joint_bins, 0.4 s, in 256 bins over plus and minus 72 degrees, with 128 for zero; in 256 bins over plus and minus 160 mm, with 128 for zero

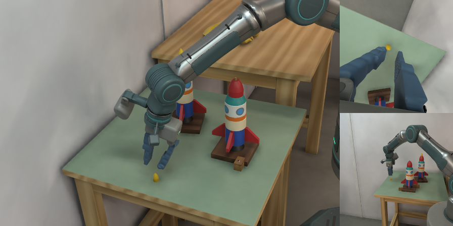R joints -42 54 64 -13 52 139, 615 474 72, 26 0 -97, 97 0 26, 26. Torso joints 80. Base. Camera 151 1320 823, 36 -77 -54, -92 -38 -7

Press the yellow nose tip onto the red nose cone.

128 133 130 127 122 130 73 128 128 128 128
